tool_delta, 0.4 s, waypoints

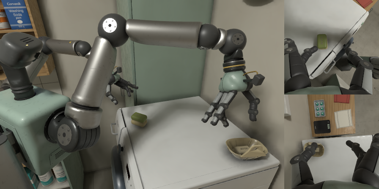R 288 305 419, 10 91 -40, -97 0 -24, 79, tips 0 -49 145, 23 103 129, 0 48 147, -23 102 130. L -111 384 731, 51 77 -38, -61 0 -79, 76, tips 0 48 145, 23 -99 133, 0 -46 146, -23 -98 134. Camera 550, -1 45 89, 100 3 0

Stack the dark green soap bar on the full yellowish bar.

R500500500500500500499t500500500i500500500m500500500r500500500 L505521465499500501501t500500500i500496496m500500500r500495495
